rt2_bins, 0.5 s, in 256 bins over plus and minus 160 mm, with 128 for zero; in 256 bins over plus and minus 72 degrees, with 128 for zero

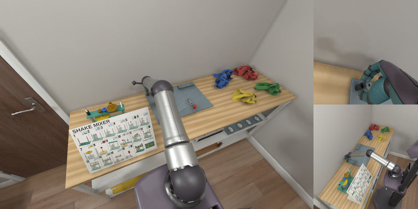R 812 -109 56, 0 0 -100, 92 -40 0, 25, tips 14 27 124, 24 67 125, 6 67 126, -10 40 66, -21 39 60. Base. Camera 17 124 833, 61 -24 -75, -37 -93 0

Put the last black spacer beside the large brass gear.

0 128 128 121 128 128 128 224 129 133 128 128 121 128 128 121 128 128 128 128 128 128 128 128 128 128
